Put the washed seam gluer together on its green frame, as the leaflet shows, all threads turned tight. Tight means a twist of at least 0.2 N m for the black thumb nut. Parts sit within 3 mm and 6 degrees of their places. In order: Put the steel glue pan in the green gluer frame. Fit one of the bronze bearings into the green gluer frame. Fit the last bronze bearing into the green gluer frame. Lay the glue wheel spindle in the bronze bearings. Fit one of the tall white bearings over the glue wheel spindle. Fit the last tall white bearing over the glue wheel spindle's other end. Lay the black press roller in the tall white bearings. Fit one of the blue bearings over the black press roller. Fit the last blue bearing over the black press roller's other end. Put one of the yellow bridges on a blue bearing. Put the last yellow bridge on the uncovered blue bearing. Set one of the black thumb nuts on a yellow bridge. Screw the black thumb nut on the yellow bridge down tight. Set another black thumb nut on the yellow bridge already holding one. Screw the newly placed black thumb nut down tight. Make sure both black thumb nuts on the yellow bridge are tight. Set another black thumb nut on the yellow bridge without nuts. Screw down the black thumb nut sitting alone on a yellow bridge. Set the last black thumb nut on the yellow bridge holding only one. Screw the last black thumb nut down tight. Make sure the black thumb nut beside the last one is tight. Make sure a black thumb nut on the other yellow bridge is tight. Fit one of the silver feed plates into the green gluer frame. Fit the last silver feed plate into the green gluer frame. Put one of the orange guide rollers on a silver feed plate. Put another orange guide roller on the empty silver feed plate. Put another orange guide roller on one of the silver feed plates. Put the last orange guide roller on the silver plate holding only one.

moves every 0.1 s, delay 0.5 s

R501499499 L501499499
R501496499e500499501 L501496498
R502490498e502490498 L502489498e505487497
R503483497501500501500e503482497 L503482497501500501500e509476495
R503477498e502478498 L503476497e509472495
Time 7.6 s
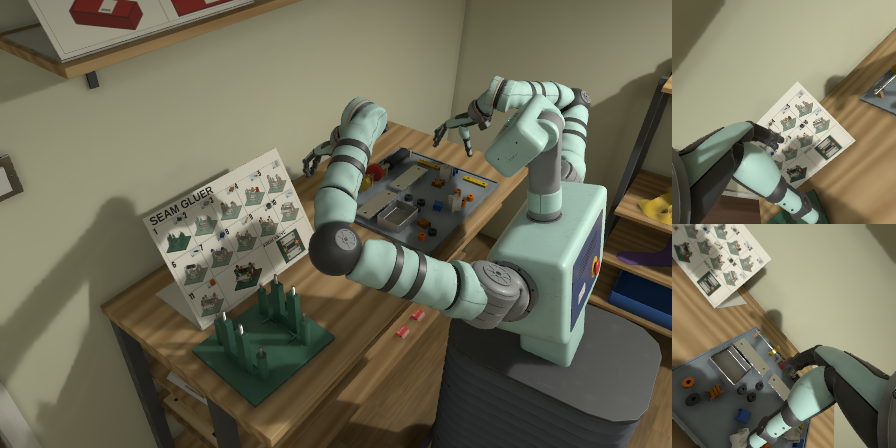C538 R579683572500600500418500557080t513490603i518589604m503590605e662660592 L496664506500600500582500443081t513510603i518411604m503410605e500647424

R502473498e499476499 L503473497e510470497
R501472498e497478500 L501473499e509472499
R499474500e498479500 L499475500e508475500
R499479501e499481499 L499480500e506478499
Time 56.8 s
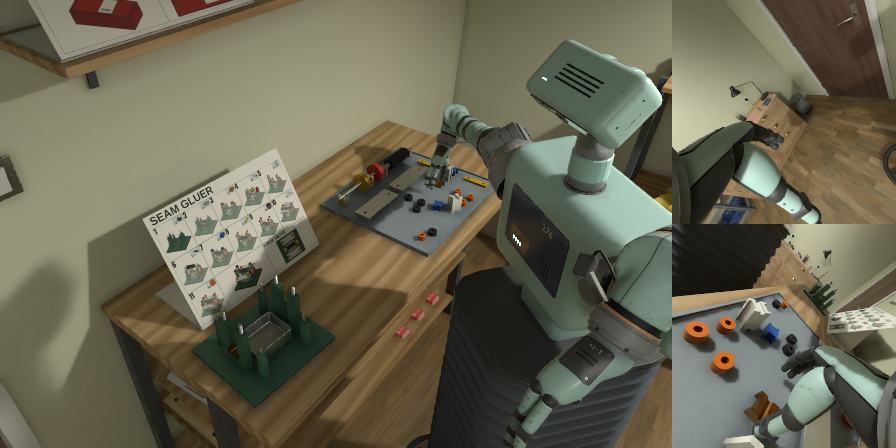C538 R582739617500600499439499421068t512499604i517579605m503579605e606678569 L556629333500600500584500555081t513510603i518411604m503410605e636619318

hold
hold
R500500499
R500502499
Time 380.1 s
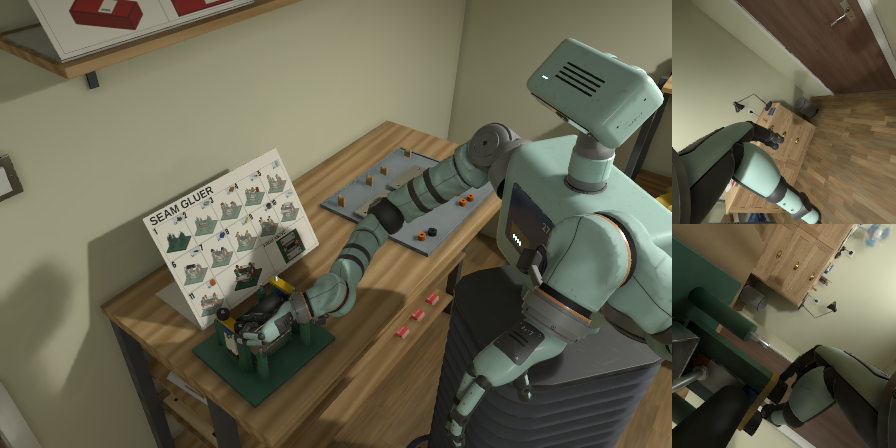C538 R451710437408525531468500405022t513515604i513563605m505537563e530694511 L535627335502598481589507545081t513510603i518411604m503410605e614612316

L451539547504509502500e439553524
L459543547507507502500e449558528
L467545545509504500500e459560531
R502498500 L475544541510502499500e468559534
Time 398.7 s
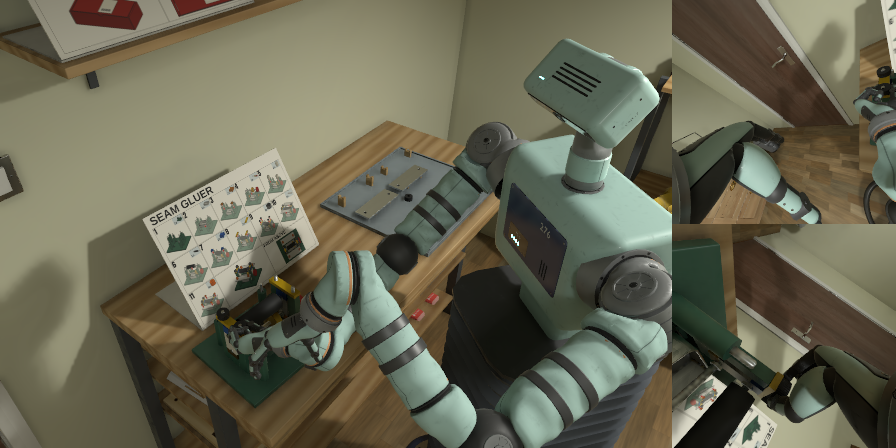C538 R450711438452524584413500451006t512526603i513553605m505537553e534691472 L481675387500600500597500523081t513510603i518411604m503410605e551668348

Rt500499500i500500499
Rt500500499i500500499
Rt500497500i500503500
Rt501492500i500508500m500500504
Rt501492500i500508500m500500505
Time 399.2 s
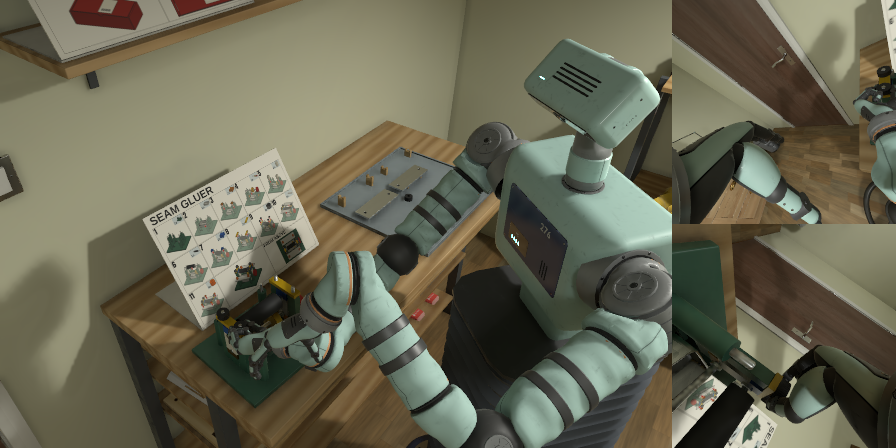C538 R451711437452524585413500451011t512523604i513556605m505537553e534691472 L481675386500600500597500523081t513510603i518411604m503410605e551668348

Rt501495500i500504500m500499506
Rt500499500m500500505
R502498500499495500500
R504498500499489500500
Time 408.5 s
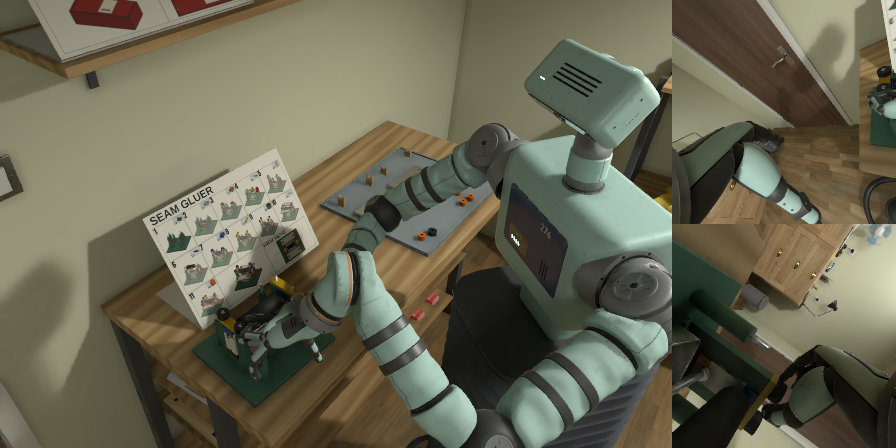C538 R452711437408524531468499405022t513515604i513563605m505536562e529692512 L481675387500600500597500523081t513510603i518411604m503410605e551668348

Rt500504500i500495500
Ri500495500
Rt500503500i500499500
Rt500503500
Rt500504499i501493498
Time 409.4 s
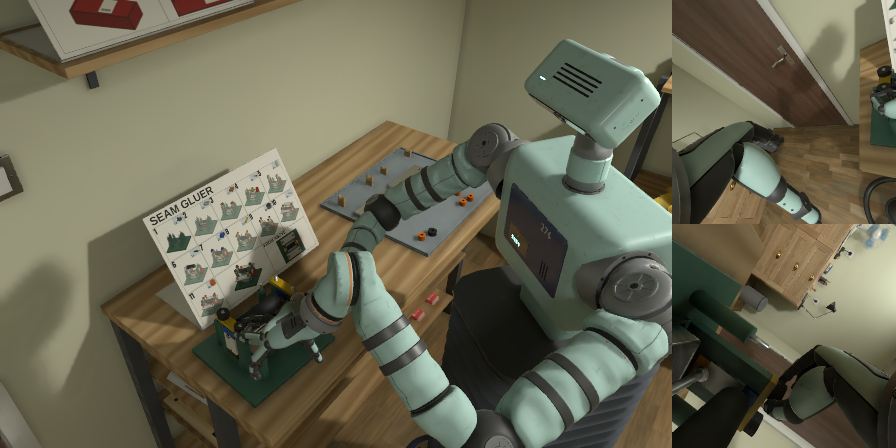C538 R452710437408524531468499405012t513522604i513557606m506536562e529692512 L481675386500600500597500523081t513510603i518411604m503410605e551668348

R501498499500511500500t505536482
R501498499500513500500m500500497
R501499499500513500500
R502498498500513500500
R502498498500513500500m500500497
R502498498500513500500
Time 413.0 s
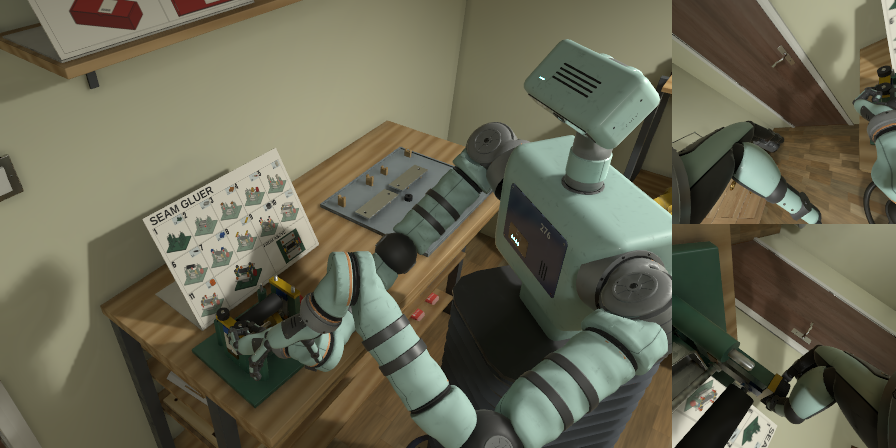C538 R450711437452524584413500450008t513524604i513553605m506538553e533691473 L481675386500600500597500523081t513510603i518411604m503410605e551668348

hold
hold
Rt506530485i506472485
Rt502513496i502487496
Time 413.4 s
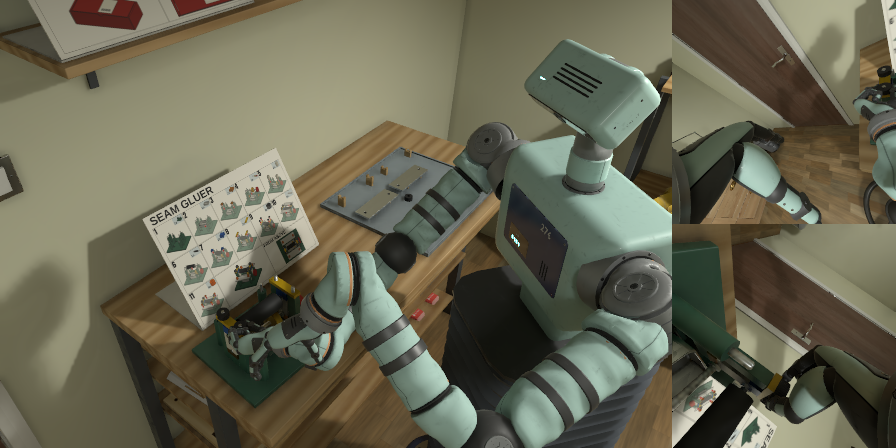C538 R450711438451524584413500450008t513525604i513552605m506538553e533691473 L481675386500600500597500523081t513510603i518411604m503410605e551668348

Rt500499500i501500500
Rt500499500i500501500
Rt500499500i500501500
Rt500499500i500501500
Rt500497500i500503500
Rt500493500i500509500m500499504
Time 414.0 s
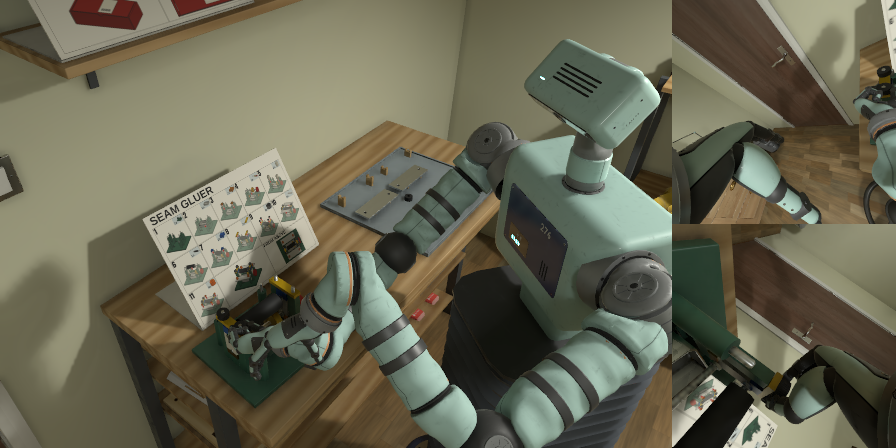C538 R450711438452524584413500450010t513523604i513553605m506538553e533691473 L481675386500600500597500523081t513510603i518411604m503410605e551668348

Ri500508500m500500505
Rt500496500i500504500m500500505
Rt500499500m499500505
hold
Rm500499504
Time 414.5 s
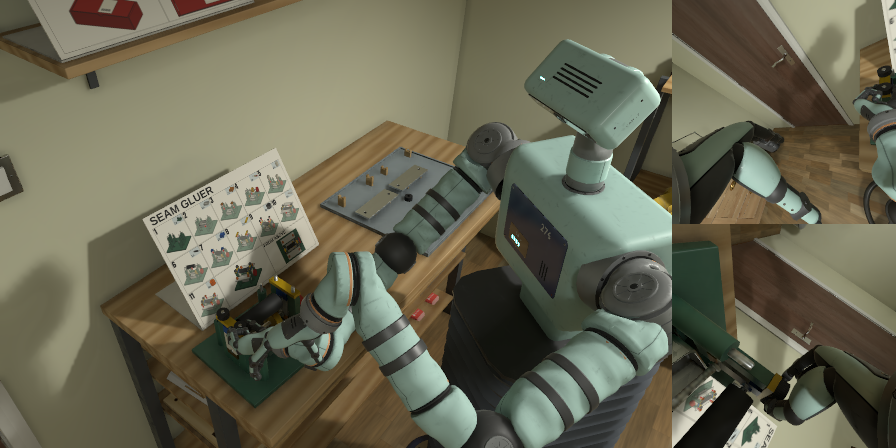C538 R450711437452524584413500450015t513520604i513557605m506538553e533691473 L481675386500600500597500523081t513510603i518411604m503410605e551668348

Rm500499502
hold
hold
hold
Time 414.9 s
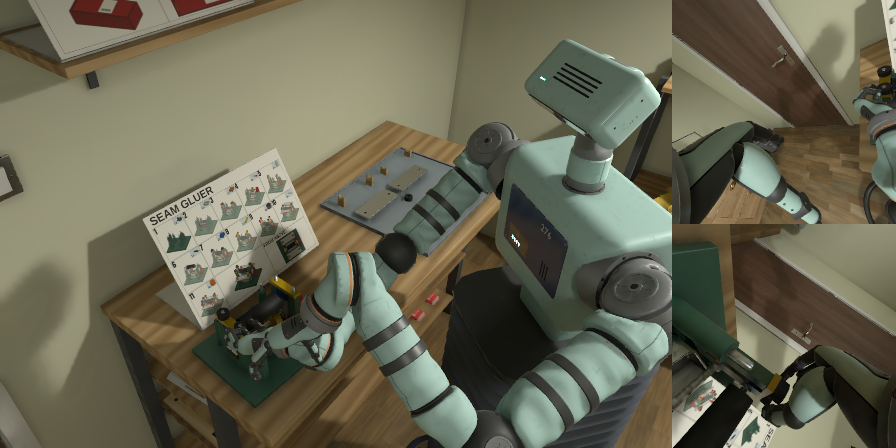C538 R450710437452524584413500450022t513515604i513563605m505538559e533691473 L481675386500600500597500523081t513510603i518411604m503410605e551668348

hold
R502499500499501500500
hold
R501498501
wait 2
R504498499500494501500
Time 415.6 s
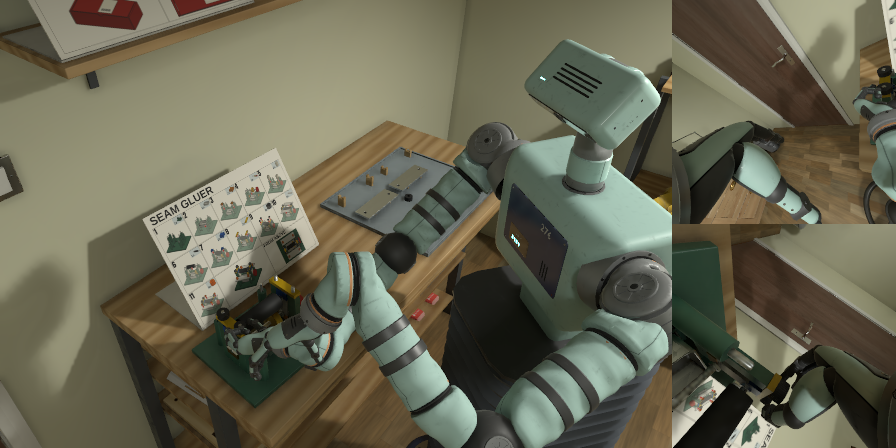C538 R450711437452524584413500451022t513515604i513563605m505536562e533690472 L481675386500600500597500523081t513510603i518411604m503410605e551668348

R506498498500487501500
R506498500500484500500
R504498502500484500500
R503499503500484500500
R502499503500484500500
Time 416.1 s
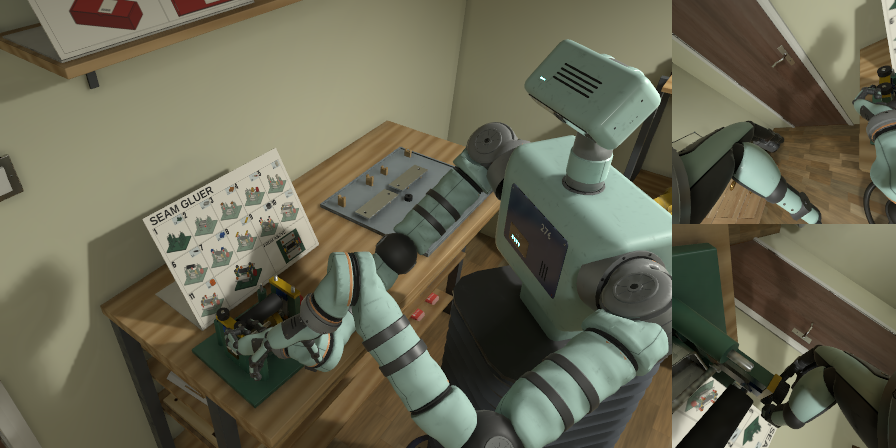C538 R450710437451525584414500450022t513515604i513563605m505536562e533692474 L481675386500600500597500523081t513510603i518411604m503410605e551668348

R502498502500484500500
R502498503500485500500
R502498503500485501500
R502499503500484501500e491490530
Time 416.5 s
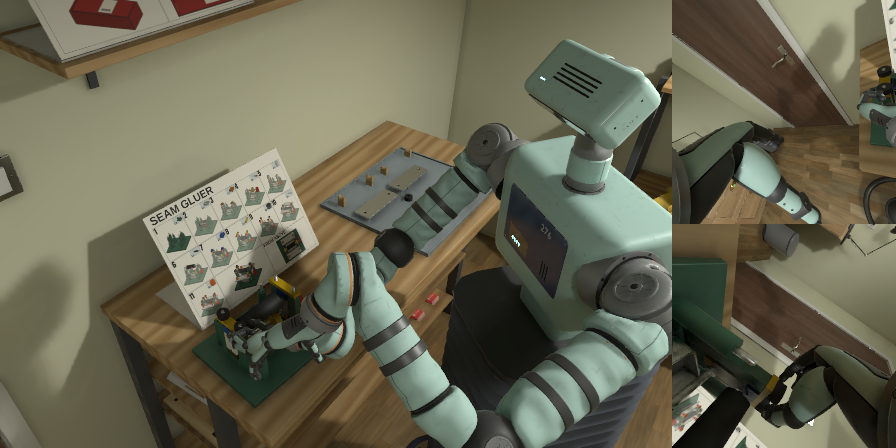C538 R452710436433524570428499431022t513515604i513563605m505536562e533697488 L481675386500600500597500523081t513510603i518411604m503410605e551668348

R502499503500484500500
R501498503500485500500
R501498502500491500500
hold
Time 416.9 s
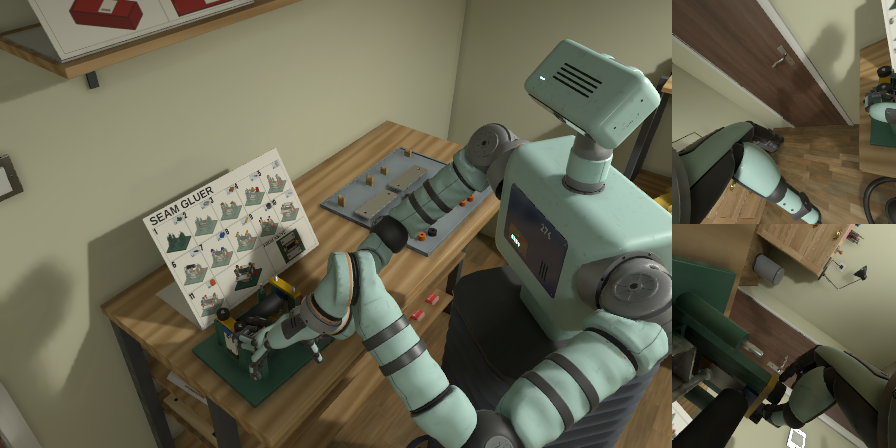C538 R452710436418524552447500415022t513515604i513563605m505536562e531696502 L481675386500600500597500523081t513510603i518411604m503410605e551668348

hold
Rt500502500i500497500
Rt500505500i500495500
hold
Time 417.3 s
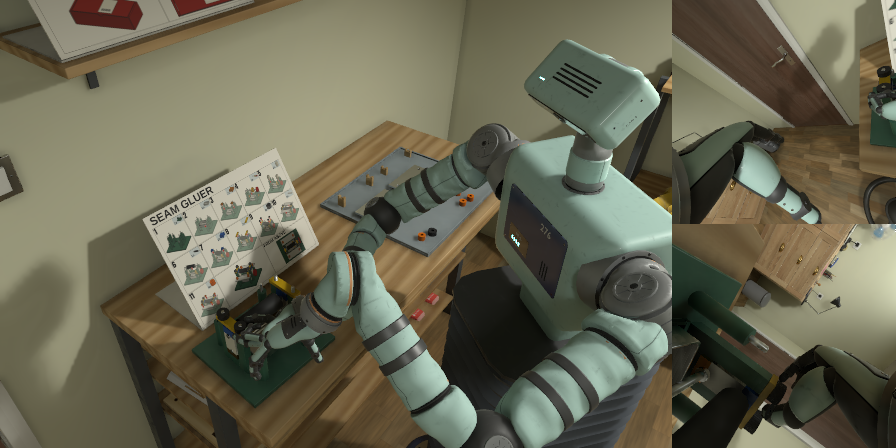C538 R452710437408524532467500406022t513515604i513563605m505536562e528692512 L481675387500600500597500523081t513510603i518411604m503410605e551668348

Ri500495500
Rt500503500i500495500
Rt500503500i500495500
Rt500503501i499500500
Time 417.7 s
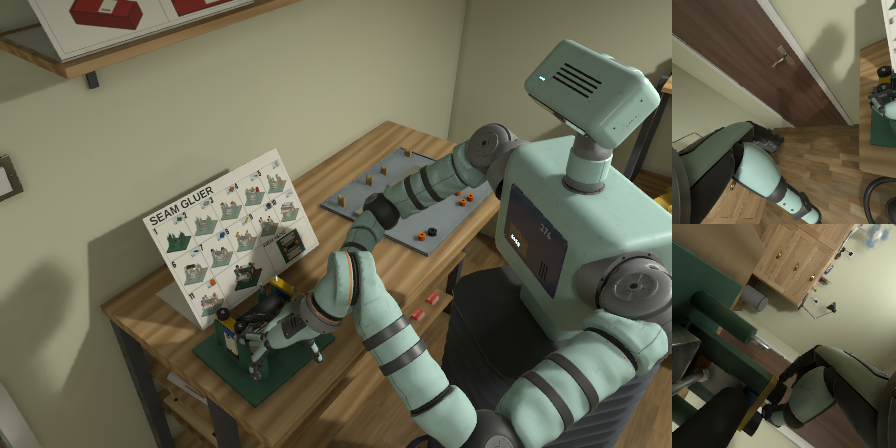C538 R452711437408524531468500405020t513516604i513561605m505536562e528692512 L481675386500600500597500523081t513510603i518411604m503410605e551668348

Rt500499500i500497499
Rt501513497i502483495m500500499
Rt503528489i505470487m500500497
R501498501500501500500t504536482i507463479
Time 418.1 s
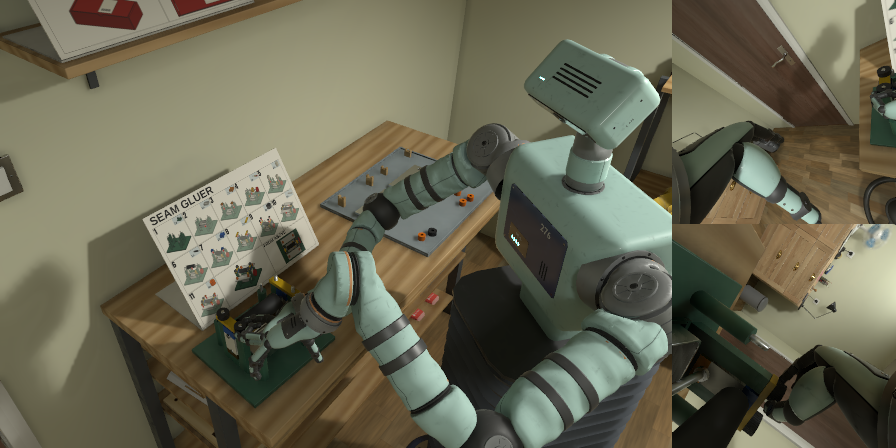C538 R452711437408524531468500405013t513520604i513557606m505536562e528692512 L481675386500600500597500523081t513510603i518411604m503410605e551668348

R501498501500505500500m500500497
R501499500500510500500t504536482i507463479m500500497
R500499499500513500500i507463478
R499499499500513500500m500500497
R498499500500513500500
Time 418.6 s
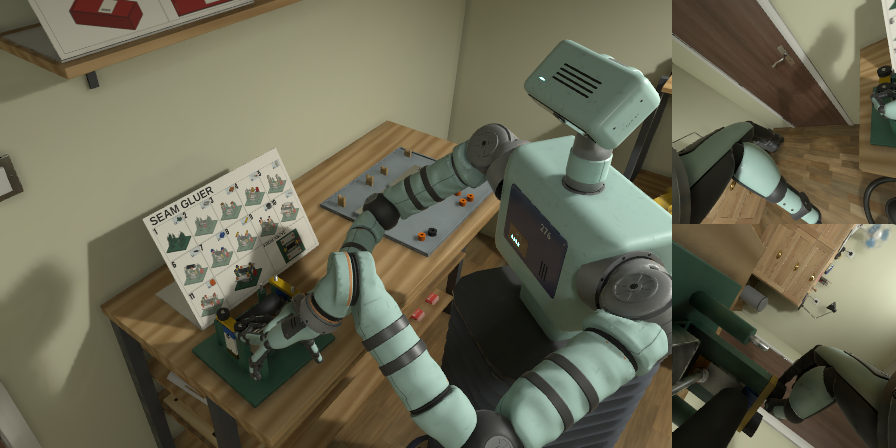C538 R452710437408524532467500406010t513523604i513554605m505536560e528692512 L481675386500600500597500523081t513510603i518411604m503410605e551668348

R498499501500513500500
R499499501500513500500t505536481i507465479m500500498
R498499502500513500500
R498499502500514500500
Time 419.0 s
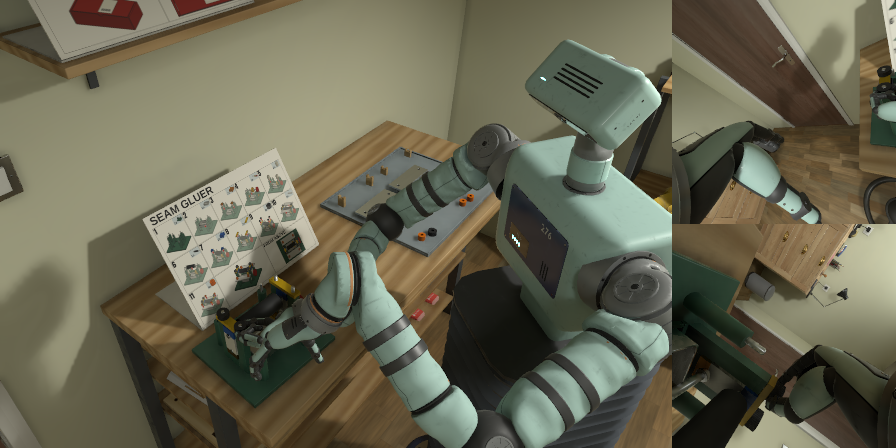C538 R452710436415524547452500412009t513524604i513553605m505536556e530696503 L481675386500600500597500523081t513510603i518411604m503410605e551668348

R498499503500513500500i507466480m500501499
R496499505500508500500t504529486i506470484
hold
hold
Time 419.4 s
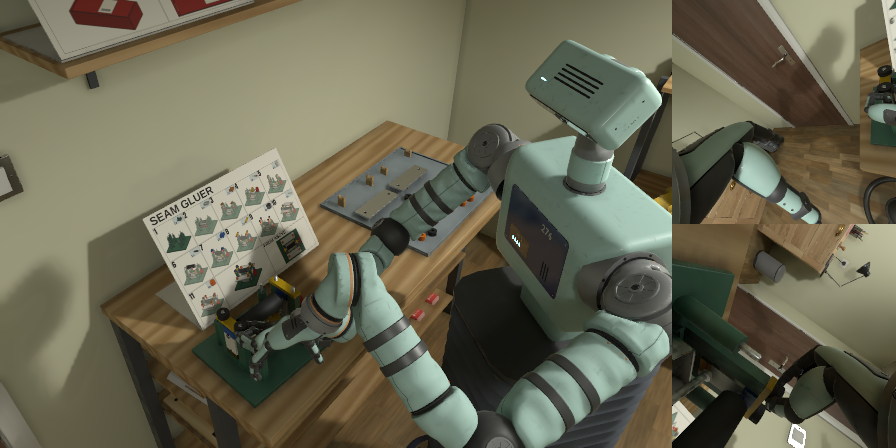C538 R452710435425524562436499423009t512523604i513552604m505537554e532697492 L481675386500600500597500523081t513510603i518411604m503410605e551668348

hold
R500499502500500500500
hold
Rt504527488i506472485m500500501
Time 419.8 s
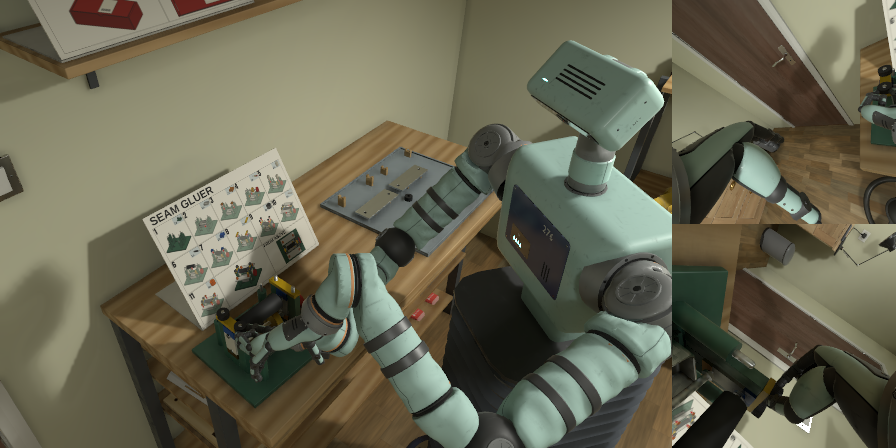C538 R453710435433524570428500431006t513526603i513551604m505537553e533697485 L481675386500600500597500523081t513510603i518411604m503410605e551668348

Rt503522491i505476489
R501498501t502517494i504481492
Rt501512496i502485495m500500502
Rt500505499i499491497m500500502
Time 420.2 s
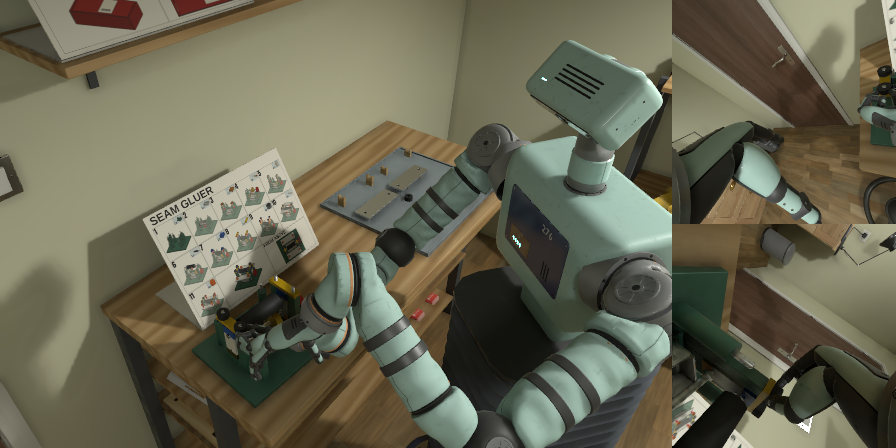C538 R453710434433524570428500431005t513526603i513551605m505537553e534697485 L481675386500600500597500523081t513510603i518411604m503410605e551668348

Rt499501500i496496499m500499503
Rt500499500i499498499m500499503
Rm500500503
Rm500500502
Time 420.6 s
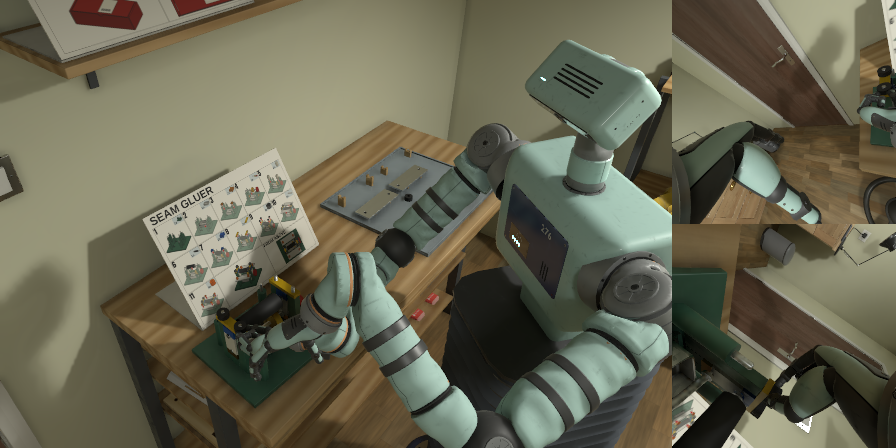C538 R453710434433524570428500431002t514528603i518549604m505537554e534697485 L481675386500600500597500523081t513510603i518411604m503410605e551668348

Rt500499501i500501500m500500502
Rt500494501i499507501m500500502
Rt500489501i499513501m500500503
Rt499489501i499513501m500500502
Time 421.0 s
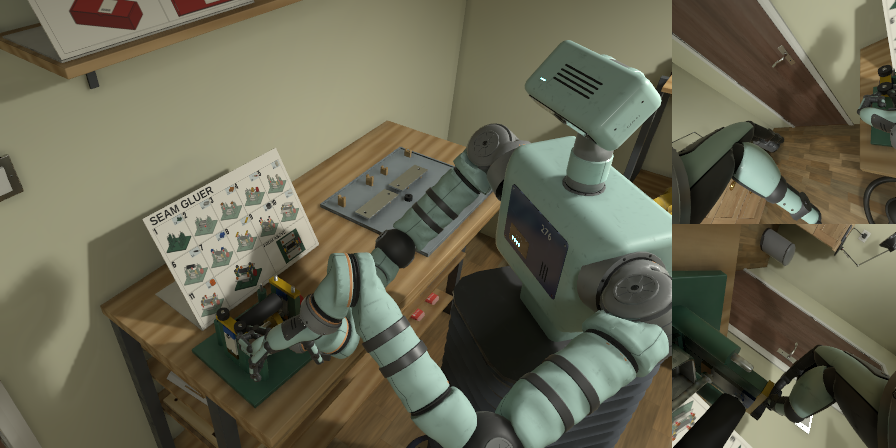C538 R453710434433525570428500431003t513527603i514549604m505536558e534697484 L481675386500600500597500523081t513510603i518411604m503410605e551668348

Rt500493501m500500502
Ri500503500
hold
hold
hold
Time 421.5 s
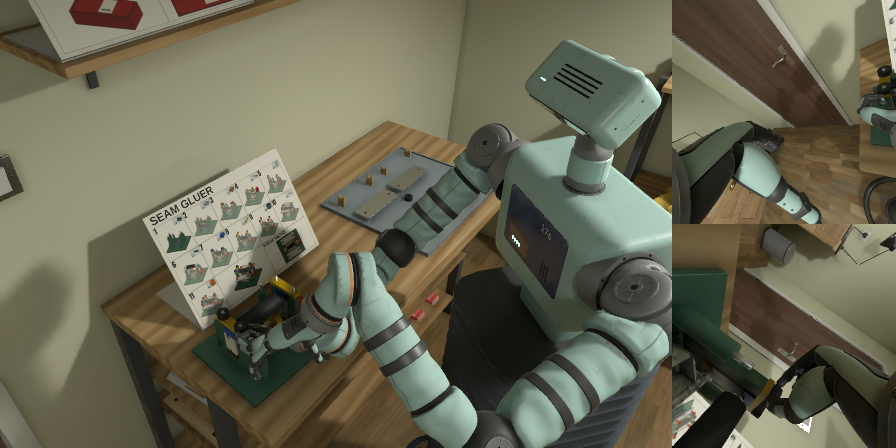C538 R453710435433524570427500431014t513520604i513558605m505536561e534697485 L481675386500600500597500523081t513510603i518411604m503410605e551668348

hold
R499499505500494500500
R498499508500487500500
R499499508500484501500
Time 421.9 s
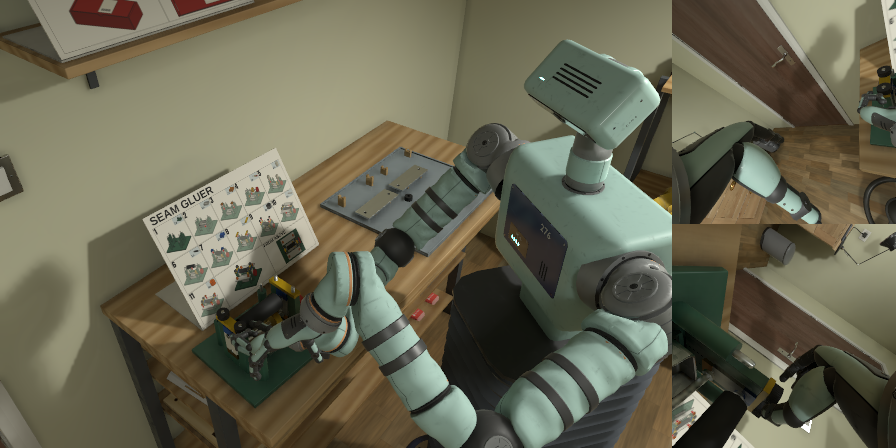C538 R453710434433524570428500431022t513515605i513563605m505536562e534697485 L481675386500600500597500523081t513510603i518411604m503410605e551668348

R501499505500484501500
R502498503500484500500
R502498503500484500500
R502499503500485500500
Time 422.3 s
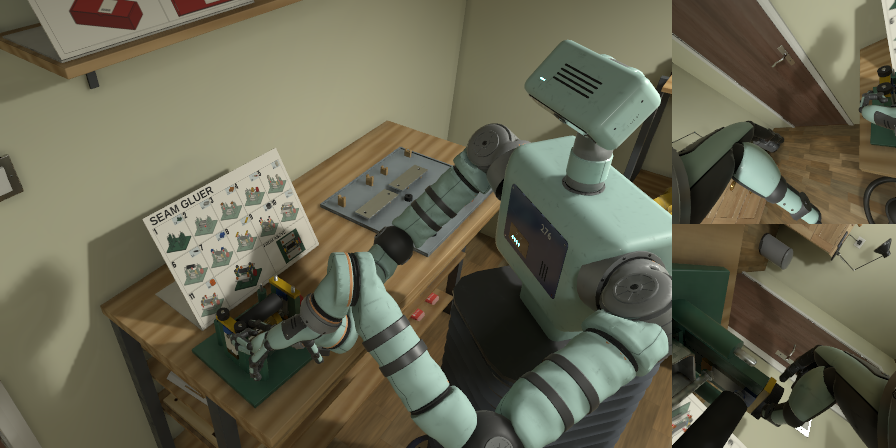C538 R452710436427524563434500424022t513515605i513563605m505536562e533697491 L481675386500600500597500523081t513510603i518411604m503410605e551668348

R502499503500486500500
R501498502500491500500
hold
hold
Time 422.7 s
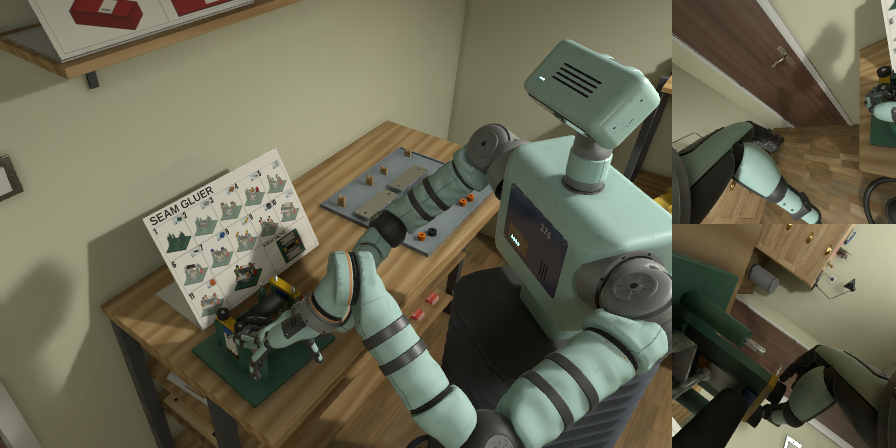C538 R452710436413524543455499411022t513515605i513563605m505536562e530696505 L481675386500600500597500523081t513510603i518411604m503410605e551668348

Rt500504500i500498500
Rt500506500i500496500
Rt500506500i500496500
Rt500505500i500496500
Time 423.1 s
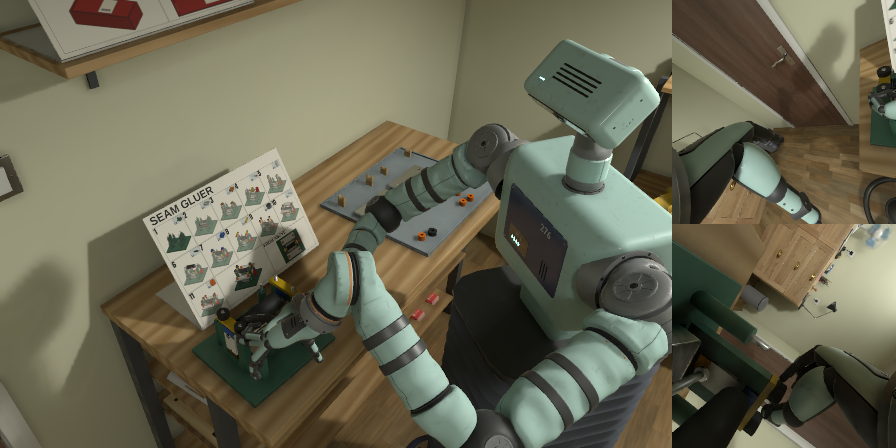C538 R452710437408524531468500405022t513515605i513563605m505536562e529693512 L481675387500600500597500523081t513510603i518411604m503410605e551668348

Rt500505500i500496500
Rt499500500i500496500
Rt500499500i500496500
Rt501514496i502487497m500500499
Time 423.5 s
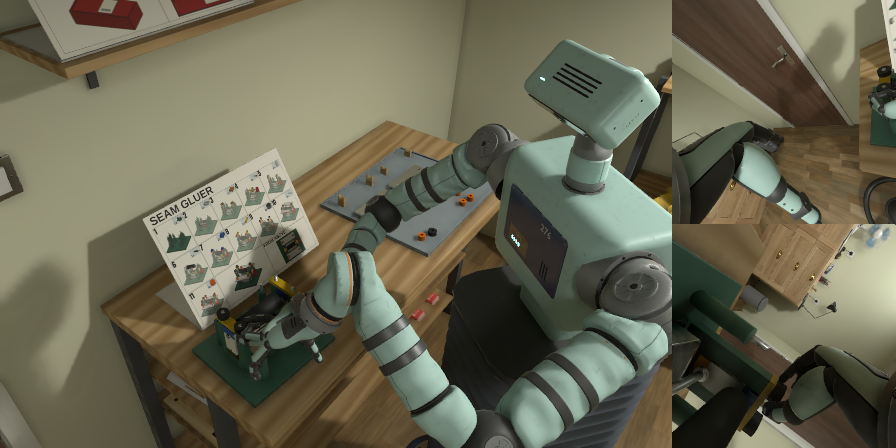C538 R452710437408524531468500405015t513520605i513560605m505536562e529693512 L481675386500600500597500523081t513510603i518411604m503410605e551668348

Rt503529488i504475489m500500497
Rt505539480i506466481
Rm500500497
R501499499500505500500m500500497
R501499499500511500500e502505481
R501499498500513500500m500500497
